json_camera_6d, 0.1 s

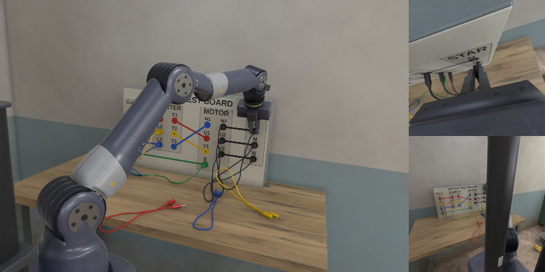R 183 -21 1196, 11 73 67, 94 13 -30, 12. Base. Camera 503, 5 -97 -25
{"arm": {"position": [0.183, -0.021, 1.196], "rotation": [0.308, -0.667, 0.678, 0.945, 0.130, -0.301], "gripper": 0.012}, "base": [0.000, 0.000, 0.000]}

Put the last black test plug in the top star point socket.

{"arm": {"position": [0.187, -0.024, 1.211], "rotation": [0.306, -0.681, 0.665, 0.945, 0.130, -0.301], "gripper": 0.000}, "base": [0.000, 0.000, 0.000]}
